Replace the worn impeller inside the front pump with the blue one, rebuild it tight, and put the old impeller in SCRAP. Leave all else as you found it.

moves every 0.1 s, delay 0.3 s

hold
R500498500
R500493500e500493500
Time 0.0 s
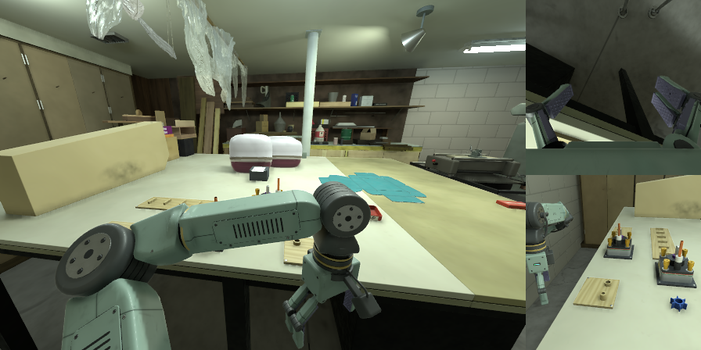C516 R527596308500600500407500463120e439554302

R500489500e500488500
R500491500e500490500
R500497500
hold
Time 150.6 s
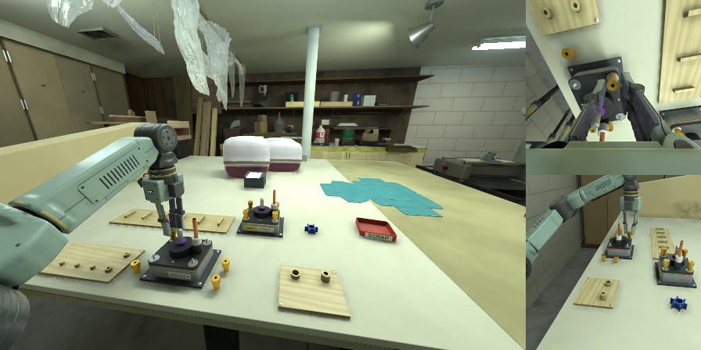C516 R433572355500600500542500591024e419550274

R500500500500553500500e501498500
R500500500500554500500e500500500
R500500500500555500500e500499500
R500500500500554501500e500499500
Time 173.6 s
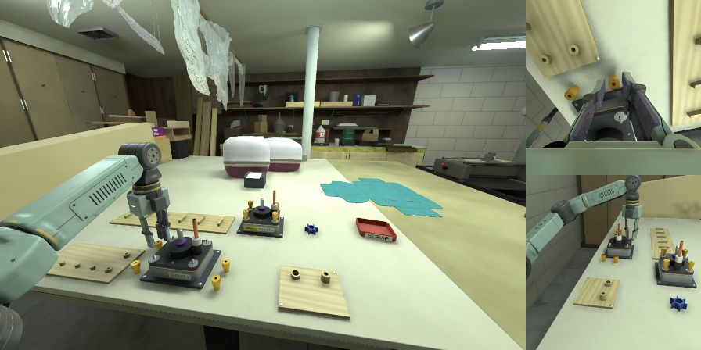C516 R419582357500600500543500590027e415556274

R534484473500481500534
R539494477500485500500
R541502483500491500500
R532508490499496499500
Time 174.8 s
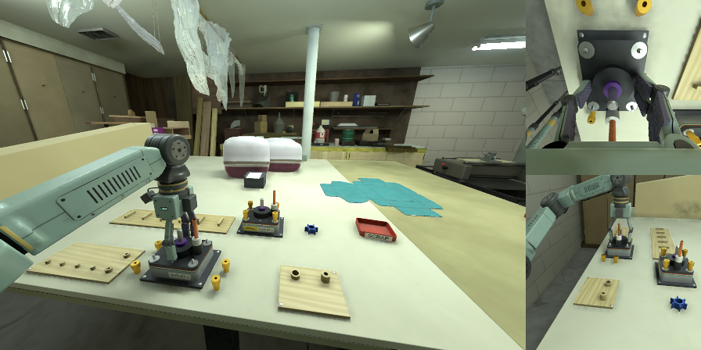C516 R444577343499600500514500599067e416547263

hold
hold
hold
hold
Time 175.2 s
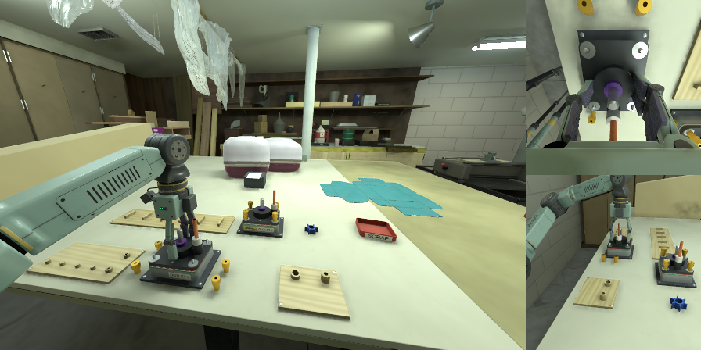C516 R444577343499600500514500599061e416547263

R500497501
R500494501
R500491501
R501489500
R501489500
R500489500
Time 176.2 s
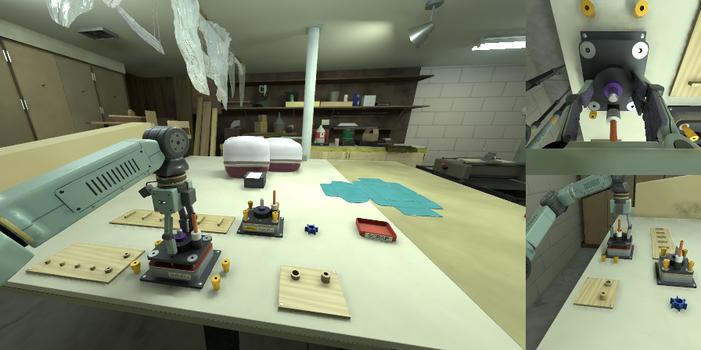C516 R444573343500600500514500599061e417546264

R500485500
R501484500
R501481500
R500478500
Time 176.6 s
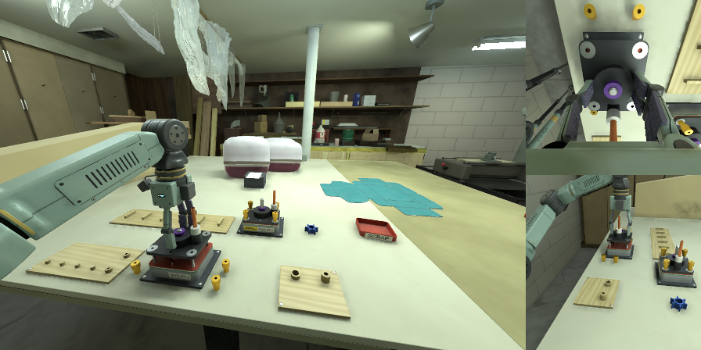C516 R444569343500600500514500599061e418544264

R500481500
R500487500
R500493500
hold
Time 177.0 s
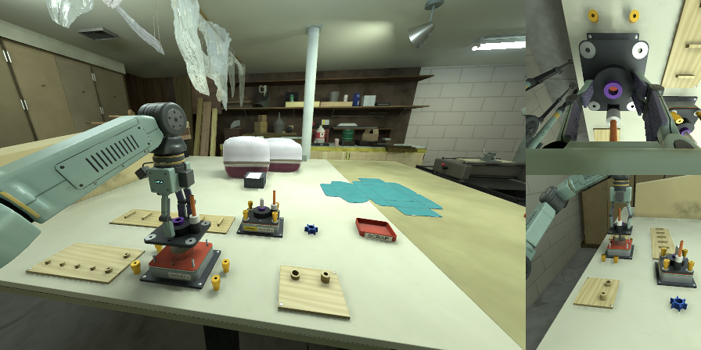C516 R444561343500600500514500599061e421541265

hold
hold
R509500504
R520500508e505501513
R529500511e507502518
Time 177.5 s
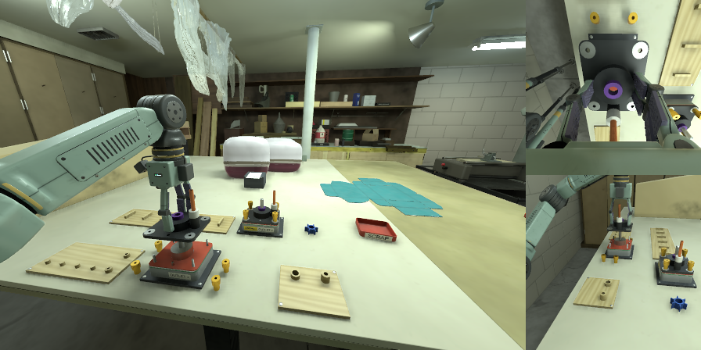C516 R444558343499600500515500599061e423539266

R534501512e509501521
R536501513e511501522
R535503513e512501521
R533509512500500499500
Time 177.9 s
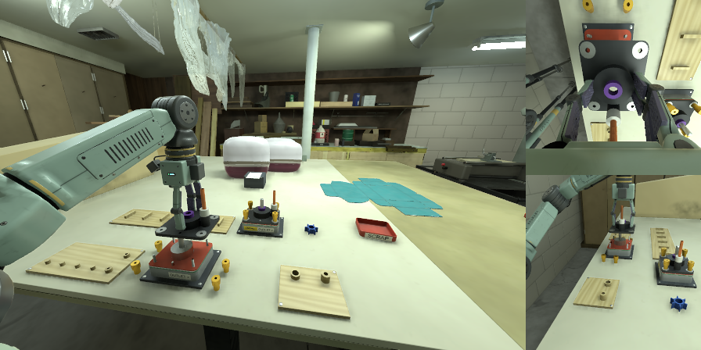C516 R452558346499600500514500599061e425539271

R531515512
R531519512
R530519511
R530520510
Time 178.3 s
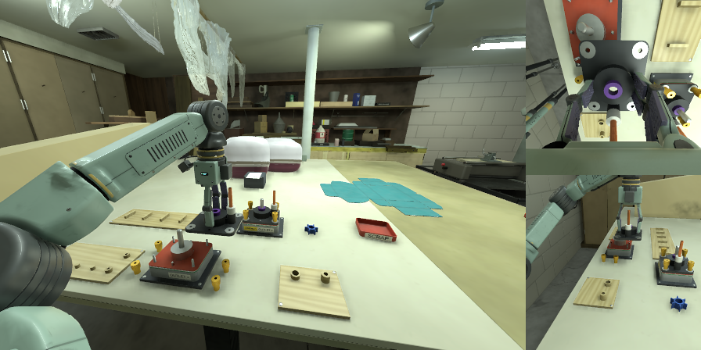C516 R467561352499600500514500599061e430539280

R527520510e506513519
R521521508e501520520
R513521505e498518514
R507522502
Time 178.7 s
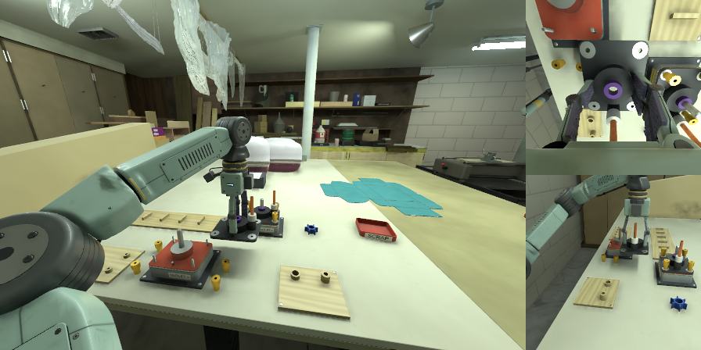C516 R480569357500600500514500599061e434541287

R503522501
R501521501
R500518500
R500510500
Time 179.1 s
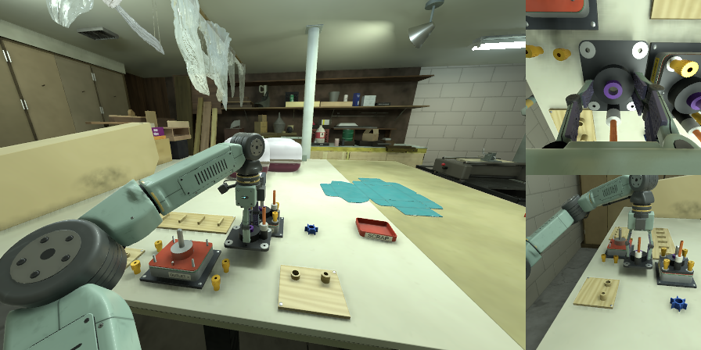C516 R487579359500600500515500599061e433548293

hold
hold
hold
hold
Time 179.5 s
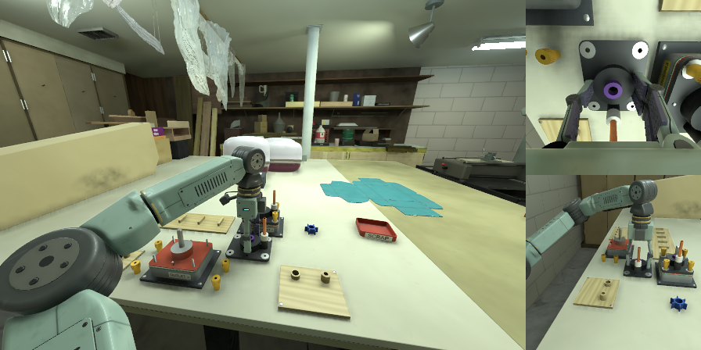C516 R488587360500600500514500599061e431551293

R499500500
R499501500
R500502500
hold
R500502499
R500502500
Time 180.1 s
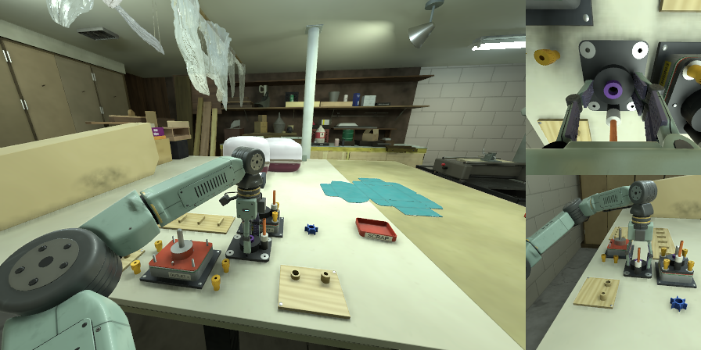C516 R487587360500600500514500599061e431551293

R500500500
hold
hold
hold
hold
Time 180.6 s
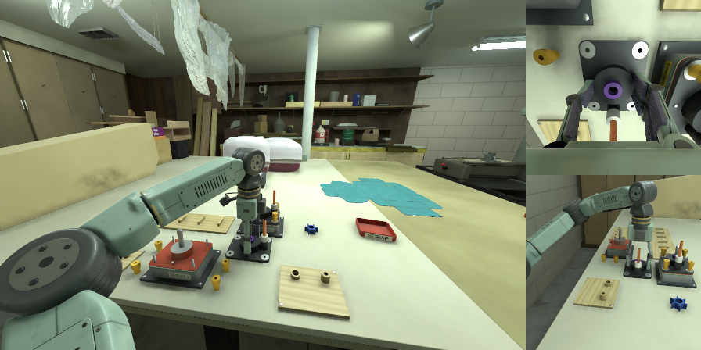C516 R487587360500600500514500599061e431551293

hold
R500500500500500500515
hold
hold
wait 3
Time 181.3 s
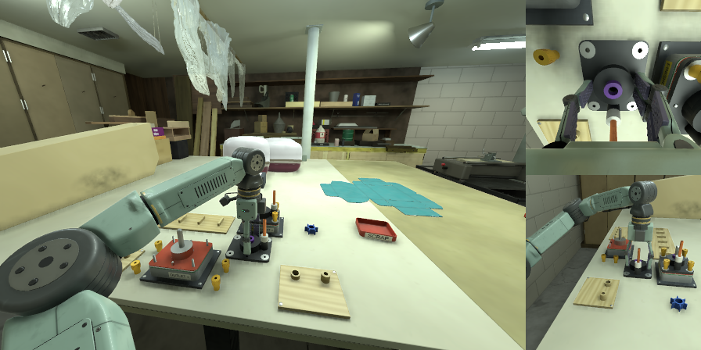C516 R487587360500600500514500599071e431551293

R500491500
R499482500500501500500
R495479499500504500500
R489482497500510500489
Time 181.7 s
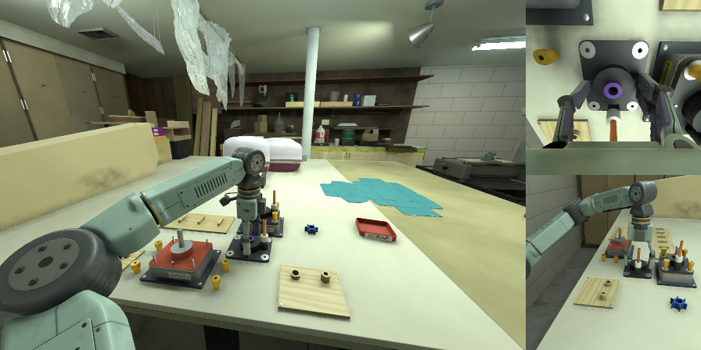C516 R487587359500600500514500599076e431551293

R476483495500523500500
R465483492500535500500
R458482491500540500500
R457482491500543501500e486502484
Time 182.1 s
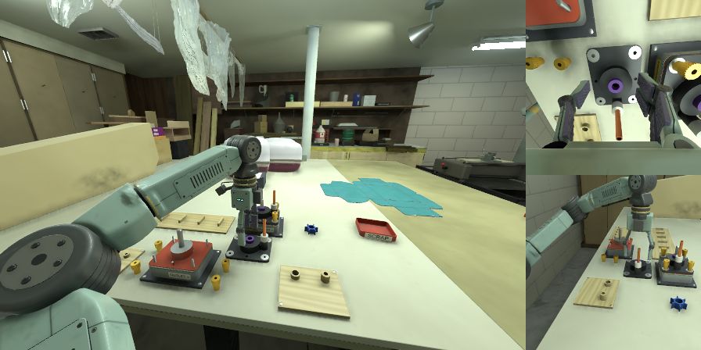C516 R484578359500600500527500596073e432549292

R458482491500544501500e490492479
R462483491500543501500e493486476
R464484487500540500500e494484474
R467484484500536500500e495484473
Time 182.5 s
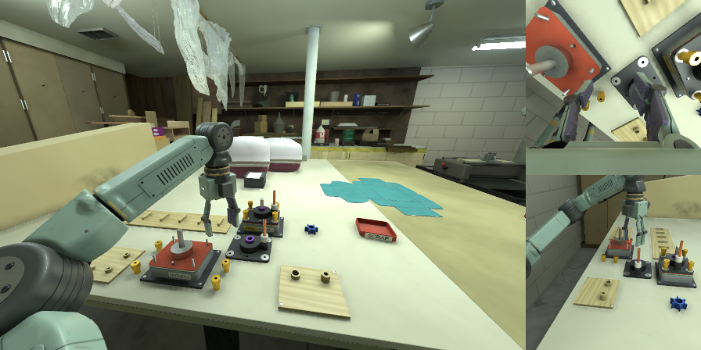C516 R466570355500600501578500563065e425551286

R471486481500531501500e496486474
R476490480500527501500e495489475
R485500486499519500500e494498483
R492511493499510500500
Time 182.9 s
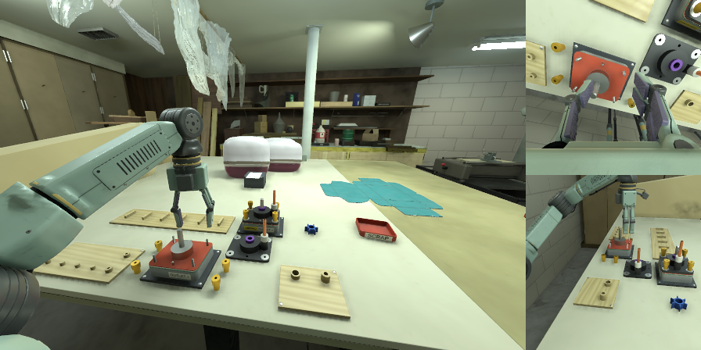C516 R450563349501600501600499510065e422545275

R497520498500504501500
R499524499
R500525500500500500500
R500524500
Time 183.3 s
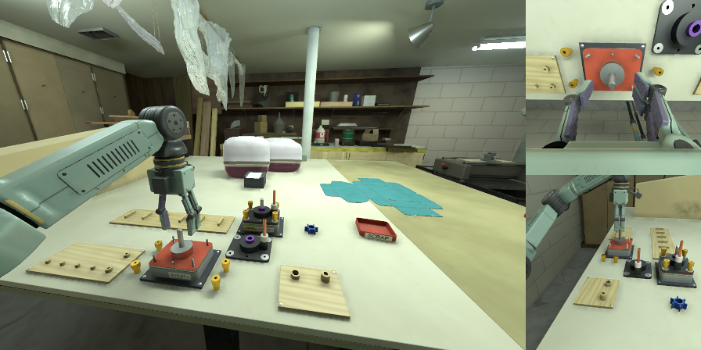C516 R444565343500600500599500486065e420544267

R500521500
R500517500500500500481
R500510500
hold
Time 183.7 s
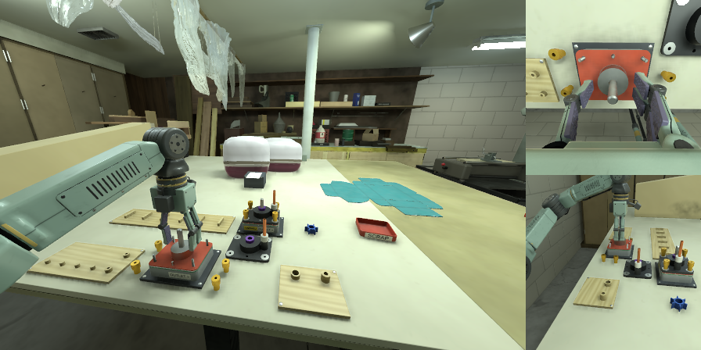C516 R444575343500600500599500485065e416548265

hold
hold
hold
R501500500500500500492
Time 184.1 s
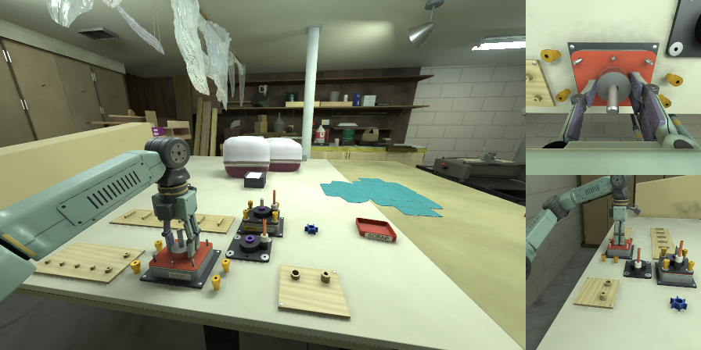C516 R444579343500600500599501485052e414551264

hold
hold
hold
hold
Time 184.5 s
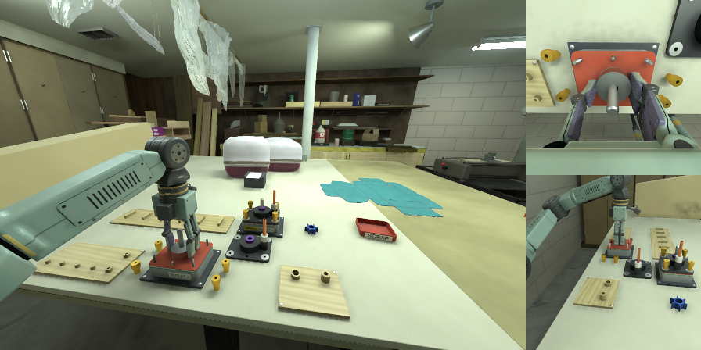C516 R444579343500600500599500485052e414551264

R500496500
R500493500
R501491500
R501492500
R501492500
R500491500
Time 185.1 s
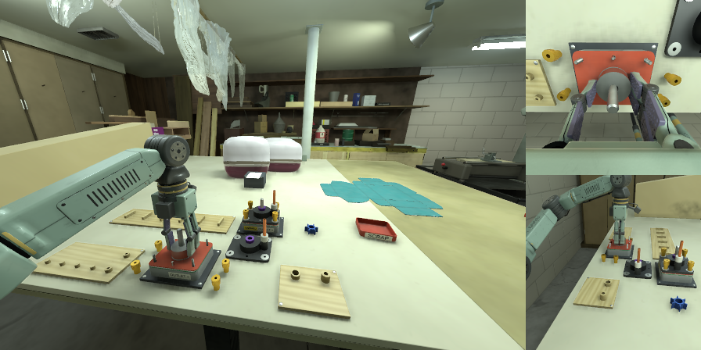C516 R444578343500600500599500485051e415550265

R500491500
R501491500
R501490500
R501486500
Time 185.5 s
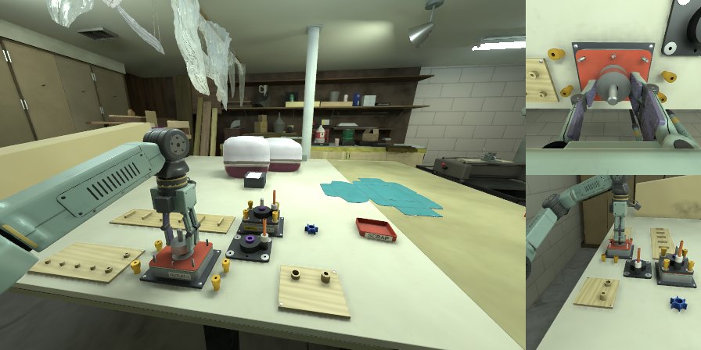C516 R444574343500600500599500485051e416548265

R501480500
R501477500
R501478500
R500481500e509488501
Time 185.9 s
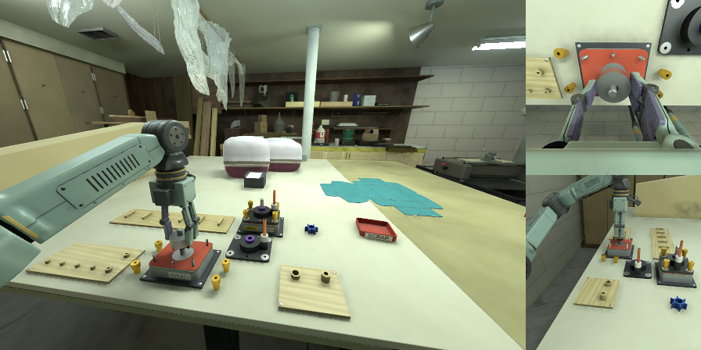C516 R444569343499600500599501485051e417546266

R499489500e506491499
hold
hold
hold
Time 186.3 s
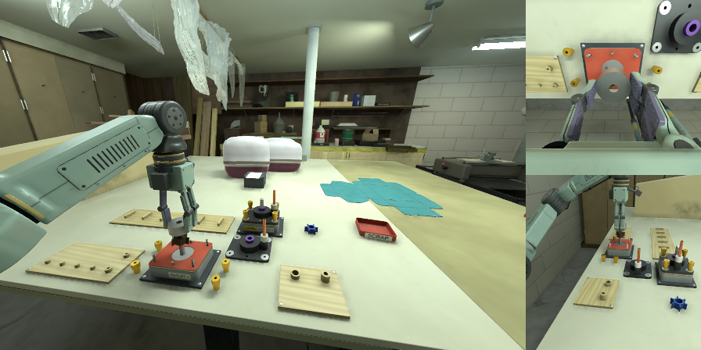C516 R444560343500600500599500485051e421541267

hold
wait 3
R500500509
R500500519
R501502528
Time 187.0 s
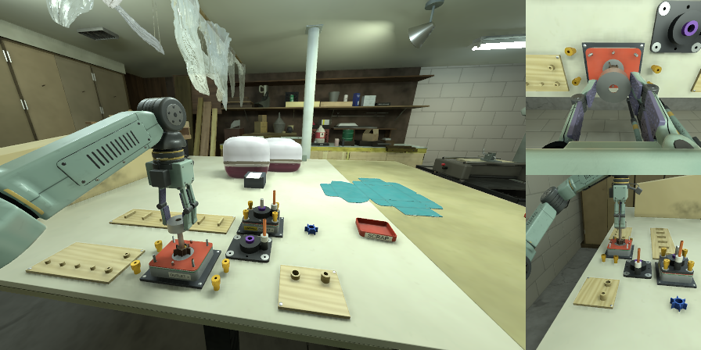C516 R444559343500600500599500485051e422541267

R500507533
R500515537
R500522538
R500525530501500500500
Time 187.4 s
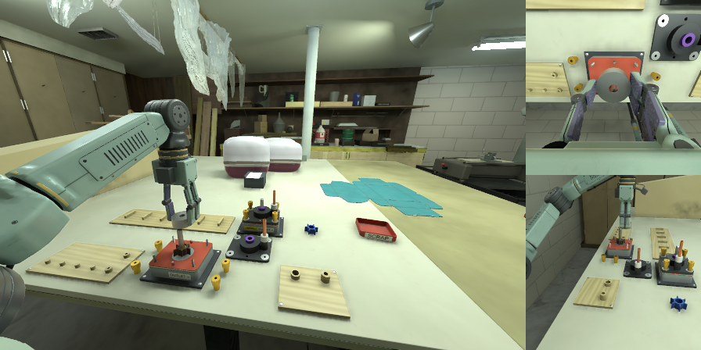C516 R444560351500600500599500485051e425541274

R500526522
R500526513
R500526507
R500526502
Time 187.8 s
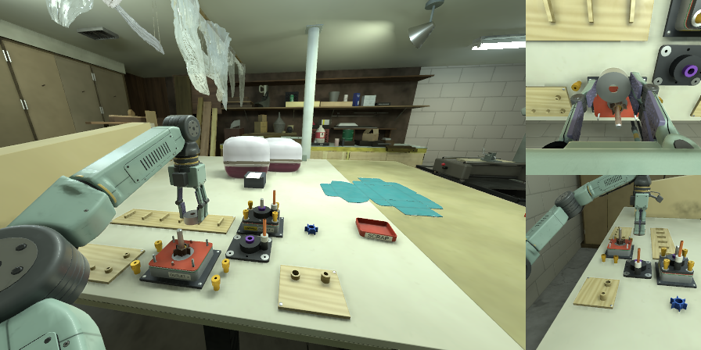C516 R444568366500600499599500485051e429545285

R500526500
R500522500
R500517500
R500509500
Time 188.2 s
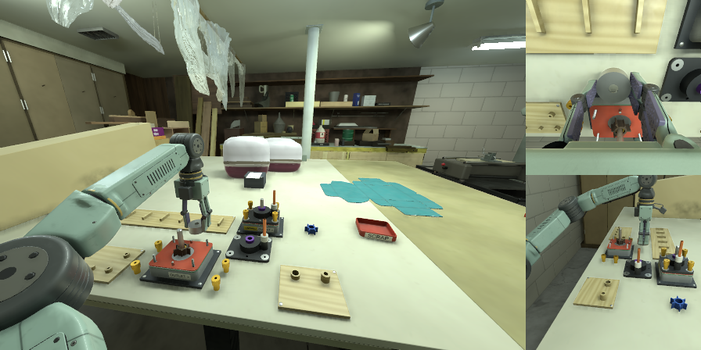C516 R444580370500600500599500485051e426551287

hold
hold
hold
R500500500
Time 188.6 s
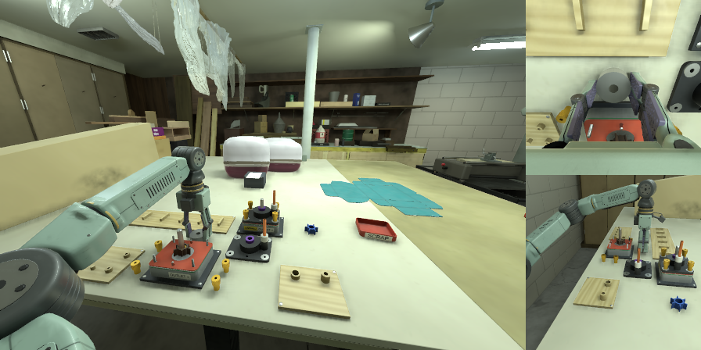C516 R444588370500600500599500485051e423554286

hold
R500501500
R500502500
R500503500
R500502499
R500502499
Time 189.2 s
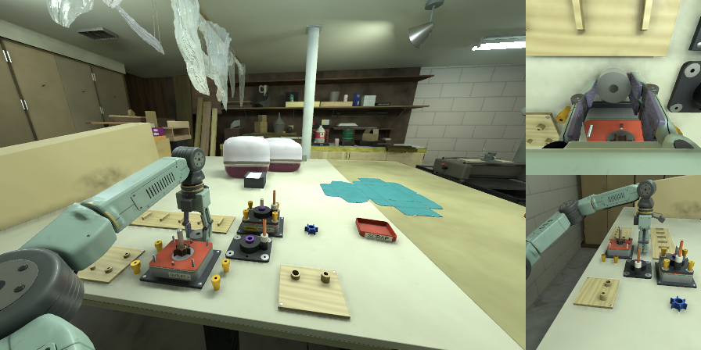C516 R444588370500600500599500485051e423554286

R500502500
R500500500
hold
hold
hold
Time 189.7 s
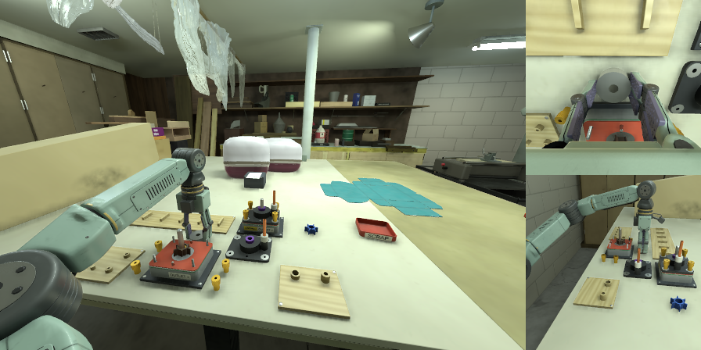C516 R444589370500600500599500485051e423554286

hold
hold
R500500500500500500513
hold
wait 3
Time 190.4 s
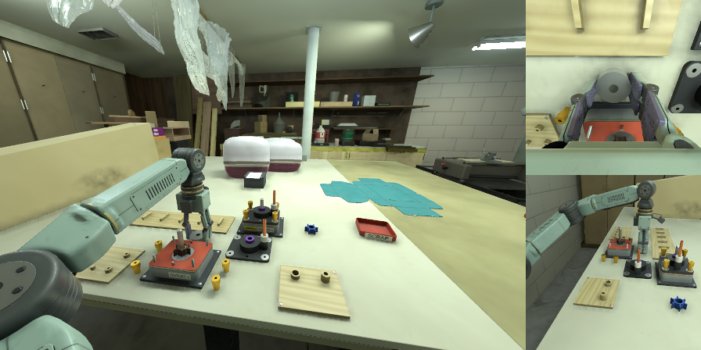C516 R444589369500600500599500485053e423554286

hold
R500492501
R500483500
R500478494
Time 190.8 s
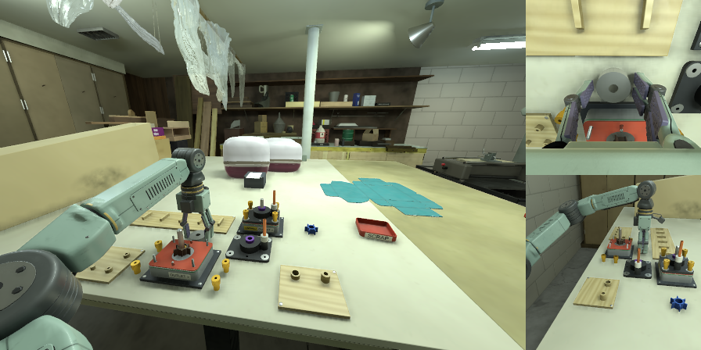C516 R444589369500600500599500485065e423554286

R500478487500500500484
R499477476
R499476466
R499475461
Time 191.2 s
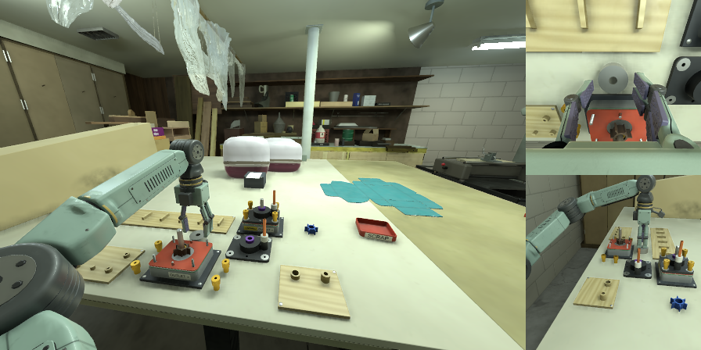C516 R444581368500600500599500485065e424552285

R498474460
R499476462
R499477463
R499483472
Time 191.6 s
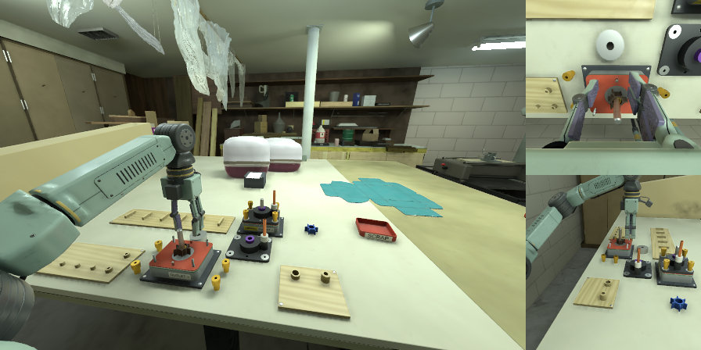C516 R444571353500600501599500485049e421546275

R500489482
R500495492
R500498498
hold
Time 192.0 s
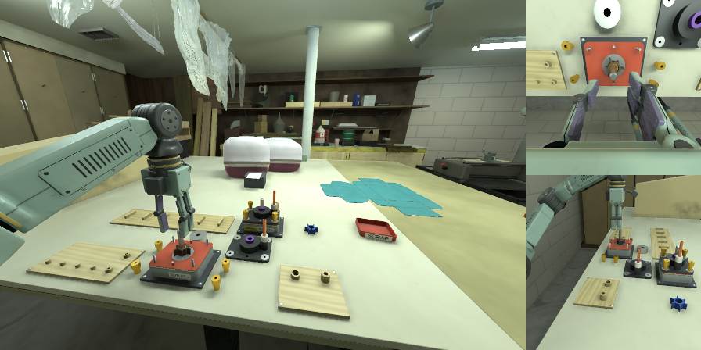C516 R443562339500600501599500485049e419542263

hold
hold
hold
hold
R500508506500502500495
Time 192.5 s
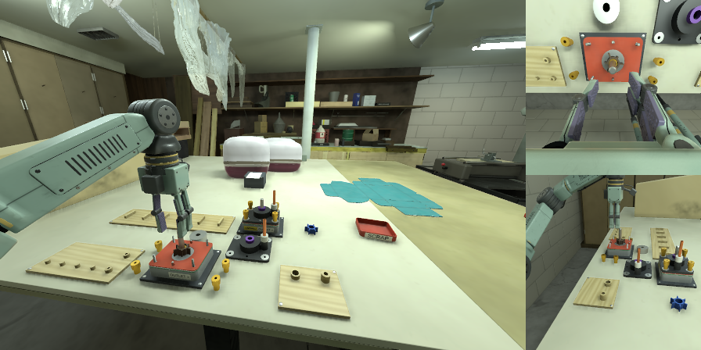C516 R443561338500600500599500485049e419541261

R500515512500505500500
R499521514500505500500
R499524511500504500500
R500526506500503500500
R500524502
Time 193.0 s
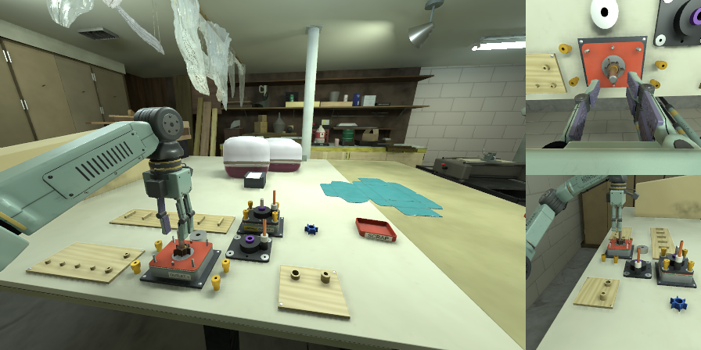C516 R443565341500600500598500481044e419543263

R500520499
R500517499
R500510500
hold
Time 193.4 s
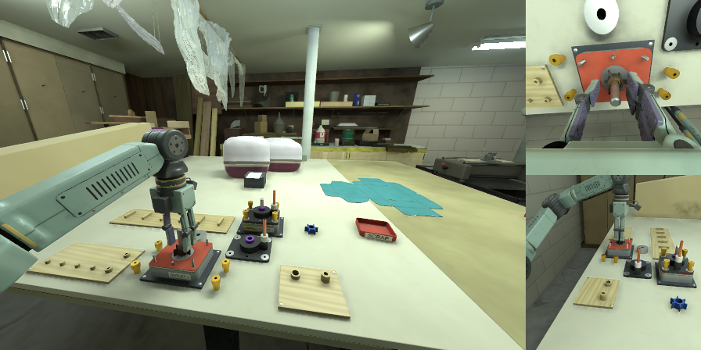C516 R443576344500600500597500478044e416548265

hold
R500499500500500500482
hold
hold
hold
